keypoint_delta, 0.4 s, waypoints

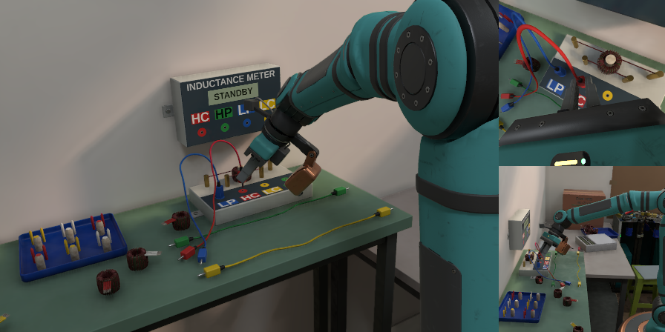R -34 409 975, -56 79 25, 41 0 91, 13. Camera 488, -2 37 93, 100 6 0

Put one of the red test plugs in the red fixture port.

R500509499504499513494500490
